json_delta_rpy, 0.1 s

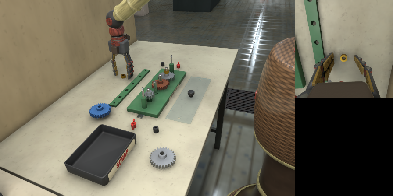R 850 31 24, 0 0 -100, 98 19 0, 73. Base. Camera 83 808 571, 52 -65 -55, -81 -58 -8

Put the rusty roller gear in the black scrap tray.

{"arm": {"position": {"x": 0.3, "y": 0.5, "z": 7.8}, "grip": 0.83}}
